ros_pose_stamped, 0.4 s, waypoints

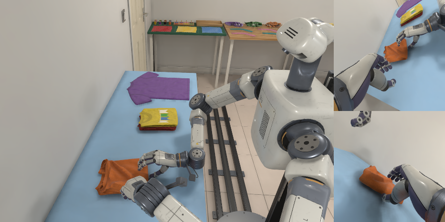R 554 5 40, 74 8 -67, 66 8 74, 55, tips 15 12 124, 21 82 125, 4 82 125, -13 82 122, -28 84 110. L 540 215 132, 7 -12 -99, -53 84 -14, 33, tips 14 -23 124, 21 -71 125, 4 -71 125, -13 -72 122, -28 -73 109. Base. Camera 424 711 816, 5 -83 -55, -100 -7 1
right_pose: {position: {x: 0.5536, y: 0.0050, z: 0.0400}, orientation: {x: 0.609, y: 0.681, z: 0.302, w: 0.272}}
right_gripper: {position: 0.0545}
right_thumb: {thumb_x: 0.0149, thumb_y: 0.0121, thumb_z: 0.1241}
right_index: {index_x: 0.0210, index_y: 0.0815, index_z: 0.1254}
right_middle: {middle_x: 0.0042, middle_y: 0.0818, middle_z: 0.1251}
right_ring: {ring_x: -0.0128, ring_y: 0.0824, ring_z: 0.1217}
right_little: {little_x: -0.0278, little_y: 0.0843, little_z: 0.1096}
left_pose: {position: {x: 0.5395, y: 0.2150, z: 0.1316}, orientation: {x: -0.278, y: 0.958, z: -0.066, w: 0.020}}
left_gripper: {position: 0.0330}
left_thumb: {thumb_x: 0.0144, thumb_y: -0.0232, thumb_z: 0.1240}
left_index: {index_x: 0.0208, index_y: -0.0712, index_z: 0.1251}
left_middle: {middle_x: 0.0038, middle_y: -0.0712, middle_z: 0.1251}
left_ring: {ring_x: -0.0127, ring_y: -0.0716, ring_z: 0.1218}
left_little: {little_x: -0.0279, little_y: -0.0734, little_z: 0.1095}
base: {forward: 0.0000, left: 0.0000, turn_left: 0.000}

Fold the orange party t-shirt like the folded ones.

right_pose: {position: {x: 0.5585, y: 0.0052, z: 0.0372}, orientation: {x: 0.609, y: 0.681, z: 0.302, w: 0.272}}
right_gripper: {position: 0.0435}
right_thumb: {thumb_x: 0.0149, thumb_y: 0.0176, thumb_z: 0.1241}
right_index: {index_x: 0.0210, index_y: 0.0769, index_z: 0.1254}
right_middle: {middle_x: 0.0042, middle_y: 0.0768, middle_z: 0.1251}
right_ring: {ring_x: -0.0128, ring_y: 0.0767, ring_z: 0.1217}
right_little: {little_x: -0.0278, little_y: 0.0795, little_z: 0.1096}
left_pose: {position: {x: 0.5394, y: 0.2151, z: 0.1316}, orientation: {x: -0.278, y: 0.958, z: -0.066, w: 0.020}}
left_gripper: {position: 0.0332}
left_thumb: {thumb_x: 0.0147, thumb_y: -0.0237, thumb_z: 0.1240}
left_index: {index_x: 0.0208, index_y: -0.0708, index_z: 0.1250}
left_middle: {middle_x: 0.0038, middle_y: -0.0712, middle_z: 0.1250}
left_ring: {ring_x: -0.0126, ring_y: -0.0716, ring_z: 0.1217}
left_little: {little_x: -0.0279, little_y: -0.0736, little_z: 0.1095}
base: {forward: 0.0000, left: 0.0001, turn_left: 0.000}
